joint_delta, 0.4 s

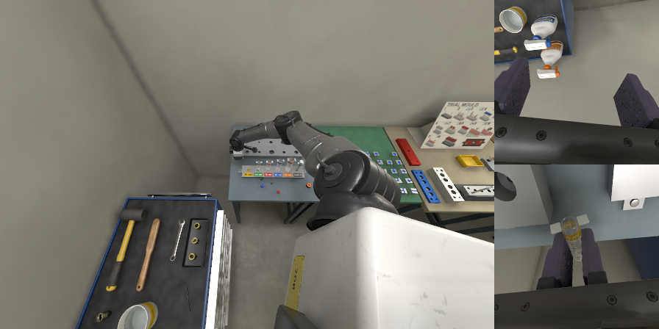R joints 30 56 -66 56 81 -47 -27, 418 -574 62, 5 1 -100, -38 93 -1, 14. L joints 15 107 6 113 114 -103 25, 338 487 673, 0 0 -100, 0 100 0, 94. Torso joints 645. Base. Head -71 60. Camera 182 -63 918, 16 -48 -86, -95 -32 0

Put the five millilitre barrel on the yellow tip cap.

R560478398546339329478494 L502498498501498500501500 T501 B500500500 E501500
